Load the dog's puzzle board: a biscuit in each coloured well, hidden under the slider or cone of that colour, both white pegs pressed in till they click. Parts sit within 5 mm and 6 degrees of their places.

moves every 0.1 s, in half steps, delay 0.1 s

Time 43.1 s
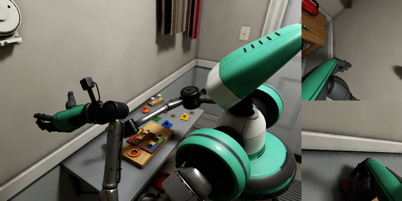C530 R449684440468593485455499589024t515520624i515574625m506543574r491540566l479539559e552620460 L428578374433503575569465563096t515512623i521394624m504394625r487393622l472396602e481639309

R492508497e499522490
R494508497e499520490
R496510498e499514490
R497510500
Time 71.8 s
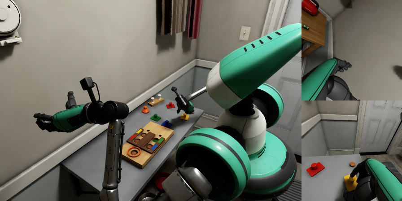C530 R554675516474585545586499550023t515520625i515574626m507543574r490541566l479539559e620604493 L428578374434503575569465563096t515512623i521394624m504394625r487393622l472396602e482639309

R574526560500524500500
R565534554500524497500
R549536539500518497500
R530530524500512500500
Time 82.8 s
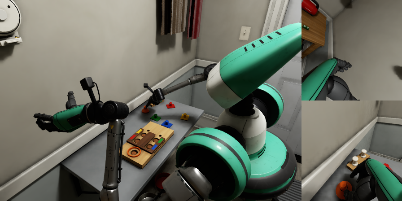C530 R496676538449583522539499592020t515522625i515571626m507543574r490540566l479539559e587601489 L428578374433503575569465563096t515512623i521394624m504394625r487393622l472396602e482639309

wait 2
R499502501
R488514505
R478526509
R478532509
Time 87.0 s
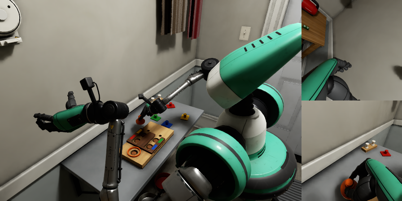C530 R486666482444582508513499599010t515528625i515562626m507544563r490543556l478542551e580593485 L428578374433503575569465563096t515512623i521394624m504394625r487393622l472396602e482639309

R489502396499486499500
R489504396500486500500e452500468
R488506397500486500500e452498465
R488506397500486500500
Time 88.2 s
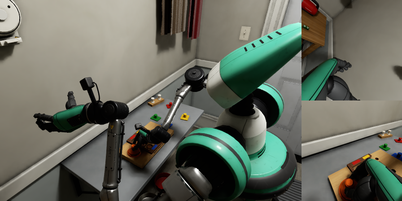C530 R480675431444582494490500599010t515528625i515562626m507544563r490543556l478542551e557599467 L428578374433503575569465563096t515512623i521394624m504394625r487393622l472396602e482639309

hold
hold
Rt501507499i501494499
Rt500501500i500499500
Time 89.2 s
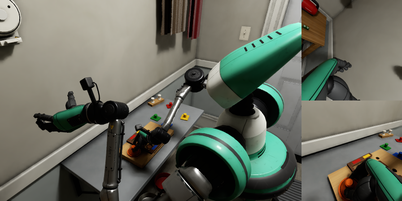C530 R480676431444582494490500599015t515525625i515565626m507544563r490543556l478542551e556599467 L428578374433503575569465563096t515512623i521394624m504394625r487393622l472396602e482639309

Rm499500506r500498507l501498506
Ri500501500m499500506l500499503
R501486501500502500500m500500506r499501503
R505464506m500500502r500500502l500500502
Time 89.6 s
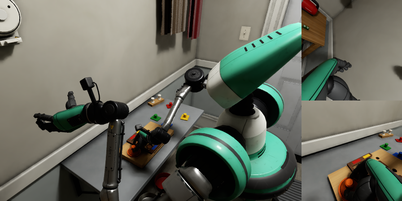C530 R480676431444582494490500599019t515523624i515570625m506544569r490541563l478540556e556599467 L428578374433503575569465563096t515512623i521394624m504394625r487393622l472396602e482639309

R514456528500508500500m500500502r500500502
R531464561500520500500m500500502
R543476586500528500500r500499501l501500502
R549488596500532500500r500499501
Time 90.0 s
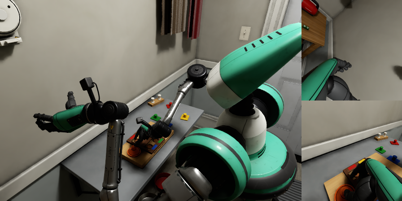C530 R483668438443582498497500600019t515523624i515570625m506544573r490541565l478540558e561595471 L428578374434503575569465563096t515512623i521394624m504394625r487393622l472396602e482639309

R551494597499532499500m500500501
R551498597500532497500
R549500599501532499500
R549500599500532500500
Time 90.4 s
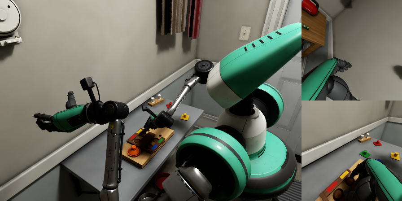C530 R494667459445583511520500598019t515523624i515570625m506543574r490540566l479539559e572593480 L428578374434503575569465563096t515512623i521394624m504394625r487393622l472396602e482639309

R549500599500530500500
R548498597500530500500
R548498597501532499500e544494519
R549500599501532499500
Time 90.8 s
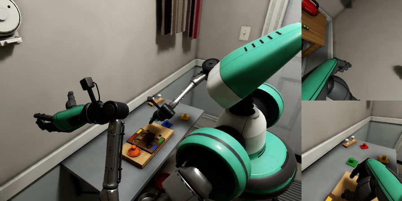C530 R504667480449583523541501591019t515523624i515570625m506543574r490540566l479539559e583593487 L428578374434503575569465563096t515512623i521394624m504394625r487393622l472396602e482639309

R548500597500532500500
R548498597500532500500
R548502597500532500500
R548506597500532500500
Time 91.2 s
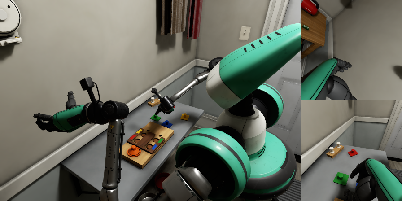C530 R514667499455583533559500581019t515523624i515570625m506543574r490540566l479539559e593594490 L428578374434503575569465563096t515512623i521394624m504394625r487393622l472396602e481639309

R548512597501532499500
R548516597501532499500
R546524596500532500500
R545530594500530500500e501516501
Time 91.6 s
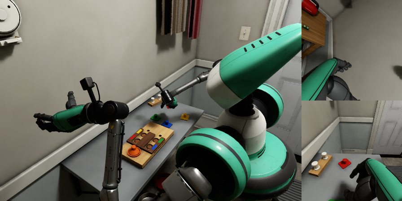C530 R525669523465583543578500563019t515523624i515570625m506543574r490540566l479539559e599596492 L428578374434503575569465563096t515512623i521394624m504394625r487393622l472396602e482639309

R544532593500530500500
R541532587500530500500
R536532573500526500500
R526522555501518499500
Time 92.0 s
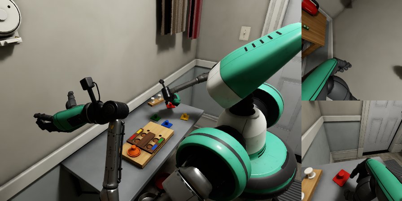C530 R535676543476583550590500544019t515523624i515570625m506543574r490540566l479539559e598601492 L429578374434503575569465563096t515512623i521394624m504394625r487393622l472396602e482639309

R514512533501510499500
R506504513500504500500
hold
hold
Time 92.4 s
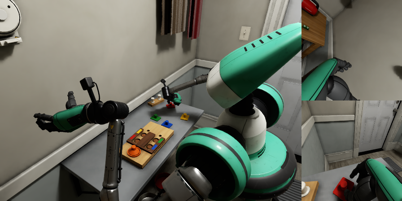C530 R539680551481583552594500535019t515523624i515570625m506543574r490540566l479539559e596604492 L428578374433503575569465563096t515512623i521394624m504394625r487393622l472396602e482639309

hold
R492514512
R489530524
R490536522
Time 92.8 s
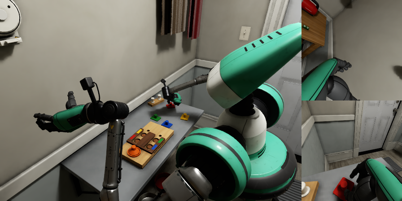C530 R539680552481583552594500535019t515523624i515570625m506543574r490540566l479539559e595605492 L429578374433503575569465563096t515512623i521394624m504394625r487393622l472396602e482639309

R494532514
R497518506
hold
R503498500
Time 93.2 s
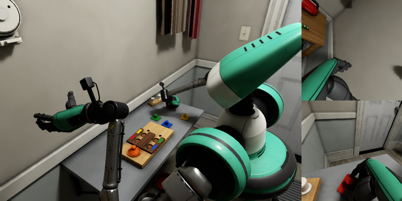C530 R537687556481584552594500535019t515523624i515570625m506543574r490540566l479539559e590609490 L428578374433503575569465563096t515512623i521394624m504394625r487393622l472396602e482639309

Rt501501501i500498500
Rt501503501i500496500
Rt500504500i500496500
Rt500505500i500495500
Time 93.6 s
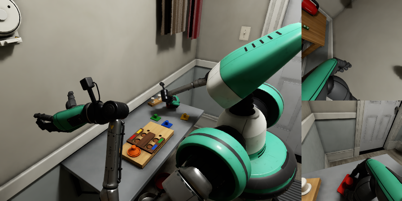C530 R537687556481583552594500535018t515524624i515569625m506543574r490540566l479539559e591609490 L428578374433503575569465563096t515512623i521394624m504394625r487393622l472396602e482639309

Rt500505500i500495500
Rt500504500i500495500
Rt500504500i500495500
Rt499505500i500495500
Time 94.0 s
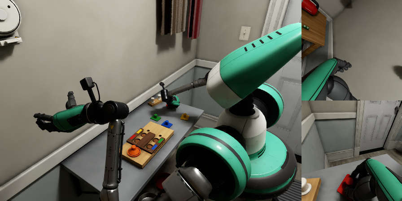C530 R537687556481583552594500535008t515530625i515563625m506543574r490540566l479539559e591609490 L428578374433503575569465563096t515512623i521394624m504394625r487393622l472396602e482639309

Rt500501500i500499500
Rt500504498i501495498m500500499
Rt501509497i502491497m500500497r500500497l500500498
Rt501512496i502489496
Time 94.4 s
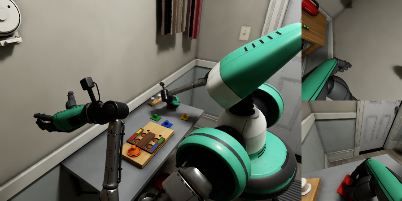C530 R537687556481583552594500535006t515531625i515561626m506543574r490540566l479539559e591609490 L428578374433503575569465563096t515512623i521394624m504394625r487393622l472396602e482639309

R500498500m500500497r500500497l501500497
R500486500m500500497r500500497
R500472500m500500497r500500497l501500498
R500464500i501489497m500500497r500500497l500500498
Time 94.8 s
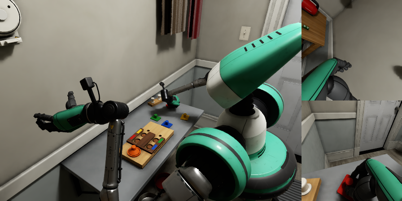C530 R537687556481583552594500535005t515532624i516560625m507544571r490540563l479540557e591609490 L428578374433503575569465563096t515512623i521394624m504394625r487393622l472396602e482639309

R500464497
R500476500m500500497r500500497l500500498
R500492500
Ri502489496m500500497r500501498l500501498
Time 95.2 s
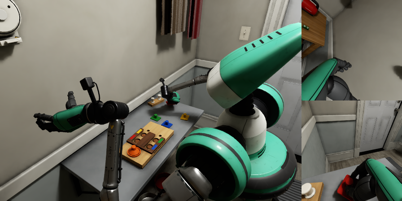C530 R537679555480583552594500535005t515532624i516560626m507544567r491540559l479540554e593605491 L428578374433503575569465563096t515512623i521394624m504394625r487393622l472396602e482639309

hold
R500498497m500501498r499501499l500501499
R492494480500494500500
R483490461500486500500
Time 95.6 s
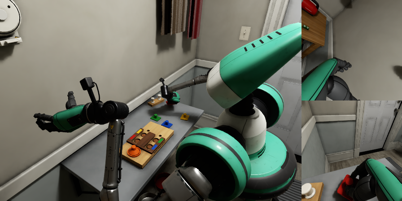C530 R537680555481583552594500535005t515532624i516560625m507544564r490541557l479541552e593605491 L428578374433503575569465563096t515512623i521394624m504394625r487393622l472396602e482639309

R472486439500478500500t502511497m500500499r500501499l500501499
R464484422500472500500
R459484413501470501500e508472500
R458488409501468501500r500502499
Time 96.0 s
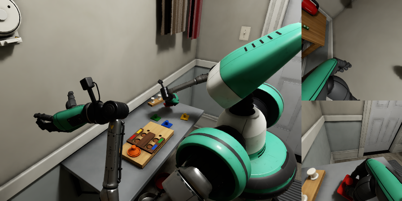C530 R531677543473583548587500549005t515532624i516560625m507545563r490541556l478542551e596602492 L428578374433503575569465563096t515512623i521394624m504394625r487393622l472396602e482639309

R455490409501468499500
R455494409500468500500
R455496409500466500500
R458500409500466500500
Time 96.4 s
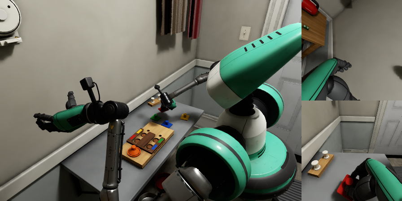C530 R522675524463583542574499568005t516532624i516560625m507545563r490543556l478542551e595598491 L428578374433503575569465563096t515512623i521394624m504394625r487393622l472396602e482639309

R456502410500468500500
R455502409500468500500
R456504410500468500500
R456506410500468500500
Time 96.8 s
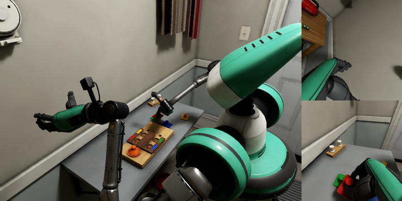C530 R512675504454583532555499583005t516532624i516560625m507545563r490543556l478542551e591597490 L428578374433503575569465563096t515512623i521394624m504394625r487393622l472396602e482639309

R457510414500468500500e462498485
R463512423500472500500e461498484
R474518445500480500500
R483520467500488500500
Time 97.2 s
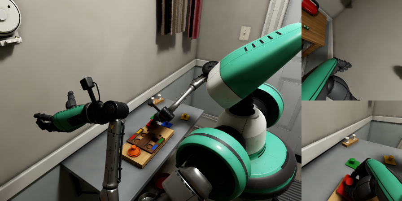C530 R503677485448583521535498594005t516532624i516560625m507545563r490543556l478542551e583597487 L428578374433503575569465563096t515512623i521394624m504394625r487393622l472396602e482639309

R494514487499494501500
hold
hold
hold
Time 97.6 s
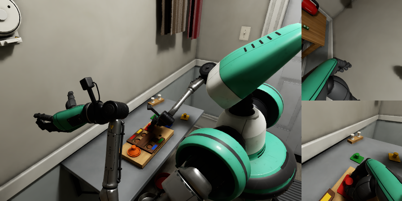C530 R501680481446583518530499595005t516532624i516560625m507545563r490543556l478542551e580599486 L428578374433503575569465563096t515512623i521394624m504394625r487393622l472396602e482639309

R500500500
R499500496500498500500
R496500493500496500500
R495500491
R493500490
